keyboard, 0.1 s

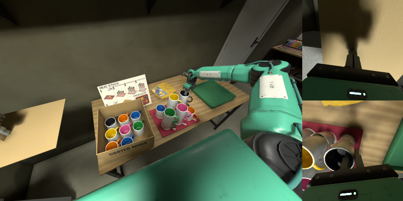R 311 614 637, -1 100 1, 75 0 67, 17. L -663 441 194, 0 100 -1, 92 0 40, 2. Base. Head -22 48. Camera 799, 0 75 67, 100 0 0

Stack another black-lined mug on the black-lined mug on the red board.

R> d1 r11 L> x2
